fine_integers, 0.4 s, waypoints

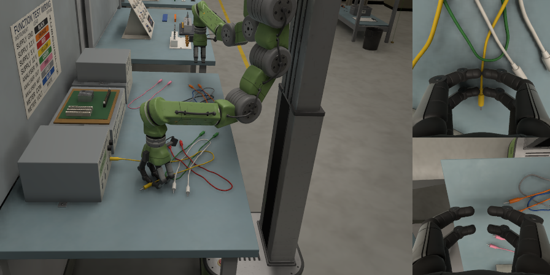R 250 -545 94, 0 0 -100, -1 100 0, 20, tips 18 -18 131, 18 18 130, -18 18 130, -18 -18 130. L 418 357 -3, 0 1 -100, -71 71 0, 0, tips 19 8 131, 18 -7 131, -18 -10 131, -18 11 131. Base. Camera 354 1445 781, -7 -87 -49, -100 5 5
24966,-54488,9377,139,-31386,-8,1994,1842,-1804,13070,1842,1791,13023,-1842,1791,13023,-1842,-1793,13025,41818,35676,-264,-11986,28987,55,0,1874,842,13055,1842,-735,13058,-1842,-953,13068,-1842,1071,13068,0,0,0

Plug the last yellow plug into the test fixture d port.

24990,-54449,9400,0,-31396,-7,2049,1842,-1788,13066,1842,1814,12979,-1842,1814,12979,-1842,-1816,12982,41662,35737,-571,-11940,29100,30,0,1874,54,12525,1842,485,12284,-1842,194,12298,-1842,-152,12299,-29,-8,1
